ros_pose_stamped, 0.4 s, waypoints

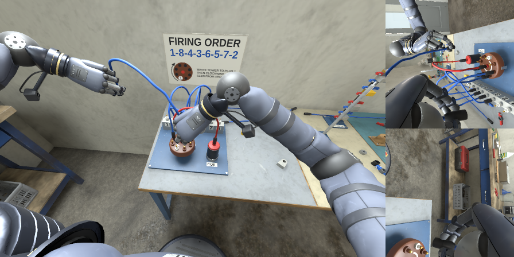R 419 113 260, 40 30 -86, -79 60 -16, 10, tips 15 31 125, 24 55 126, 7 56 126, -10 43 56, -22 42 51. L 486 369 359, 73 -18 -66, 30 95 7, 10, tips 14 -31 125, 24 -55 126, 6 -56 125, -10 -43 56, -22 -42 51. Base. Camera 127 20 638, 65 16 -74, 24 -97 0
right_pose: {position: {x: 0.4194, y: 0.1130, z: 0.2599}, orientation: {x: -0.447, y: 0.855, z: 0.043, w: 0.257}}
right_gripper: {position: 0.0096}
right_thumb: {thumb_x: 0.0148, thumb_y: 0.0308, thumb_z: 0.1248}
right_index: {index_x: 0.0239, index_y: 0.0551, index_z: 0.1261}
right_middle: {middle_x: 0.0070, middle_y: 0.0555, middle_z: 0.1258}
right_ring: {ring_x: -0.0099, ring_y: 0.0432, ring_z: 0.0555}
right_little: {little_x: -0.0217, little_y: 0.0420, little_z: 0.0505}
left_pose: {position: {x: 0.4863, y: 0.3695, z: 0.3586}, orientation: {x: 0.156, y: 0.899, z: -0.029, w: 0.409}}
left_gripper: {position: 0.0097}
left_thumb: {thumb_x: 0.0141, thumb_y: -0.0306, thumb_z: 0.1245}
left_index: {index_x: 0.0237, index_y: -0.0550, index_z: 0.1264}
left_middle: {middle_x: 0.0057, middle_y: -0.0556, middle_z: 0.1252}
left_ring: {ring_x: -0.0102, ring_y: -0.0431, ring_z: 0.0559}
left_little: {little_x: -0.0219, little_y: -0.0417, little_z: 0.0505}
base: {forward: 0.0000, left: 0.0000, turn_left: 0.000}

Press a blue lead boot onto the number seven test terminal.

right_pose: {position: {x: 0.4596, y: 0.0735, z: 0.3383}, orientation: {x: -0.376, y: 0.881, z: 0.050, w: 0.281}}
right_gripper: {position: 0.0000}
right_thumb: {thumb_x: 0.0168, thumb_y: 0.0515, thumb_z: 0.1178}
right_index: {index_x: 0.0213, index_y: 0.0440, index_z: 0.1219}
right_middle: {middle_x: 0.0060, middle_y: 0.0463, middle_z: 0.1215}
right_ring: {ring_x: -0.0101, ring_y: 0.0435, ring_z: 0.0553}
right_little: {little_x: -0.0213, little_y: 0.0420, little_z: 0.0504}
left_pose: {position: {x: 0.4870, y: 0.3346, z: 0.3845}, orientation: {x: 0.156, y: 0.916, z: -0.045, w: 0.366}}
left_gripper: {position: 0.0000}
left_thumb: {thumb_x: 0.0158, thumb_y: -0.0497, thumb_z: 0.1185}
left_index: {index_x: 0.0213, index_y: -0.0437, index_z: 0.1222}
left_middle: {middle_x: 0.0054, middle_y: -0.0487, middle_z: 0.1213}
left_ring: {ring_x: -0.0105, ring_y: -0.0429, ring_z: 0.0558}
left_little: {little_x: -0.0214, little_y: -0.0417, little_z: 0.0504}
base: {forward: 0.0001, left: 0.0000, turn_left: 0.000}
